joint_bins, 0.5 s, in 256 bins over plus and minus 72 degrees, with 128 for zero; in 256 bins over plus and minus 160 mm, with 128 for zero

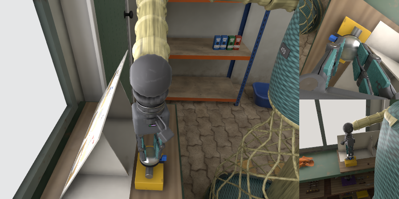R joints 93 1 78 102 90 78 -11, 548 268 137, 1 -1 -100, 93 37 1, 28. Torso joints 750. Camera 482 617 580, 15 -78 -61, -98 -19 0

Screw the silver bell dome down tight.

129 128 127 128 129 126 225 68 125
